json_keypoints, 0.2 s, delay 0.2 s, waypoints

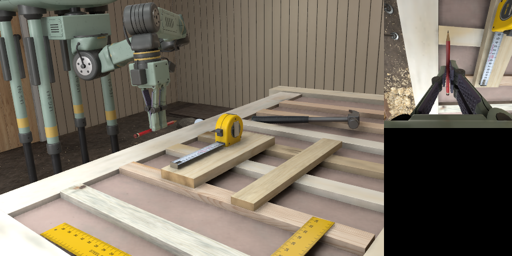R 777 -215 130, 7 0 -100, 100 5 7, 6. Camera 1464 -843 385, -64 71 -28, 75 66 -6
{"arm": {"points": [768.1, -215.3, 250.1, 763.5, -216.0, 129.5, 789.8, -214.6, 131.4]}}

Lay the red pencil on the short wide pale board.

{"arm": {"points": [872.5, -223.1, 250.4, 873.5, -223.6, 130.0, 893.8, -222.7, 131.8]}}
